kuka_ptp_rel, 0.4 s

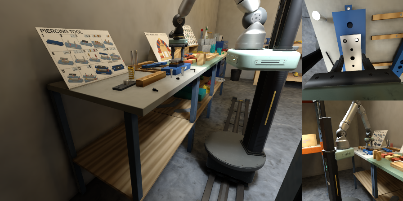R joints 11 30 12 124 -13 27 -57, 454 -1 901, 0 0 -100, 93 -36 0, 54. Torso joints 565. Base. Camera 429 1035 1020, 18 -91 -38, -98 -19 -3

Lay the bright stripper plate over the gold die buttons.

PTP_REL {A1 -0.36, A2 1.00, A3 -0.42, A4 0.02, A5 -0.40, A6 -1.03, A7 0.36}
GRIP(43.8)
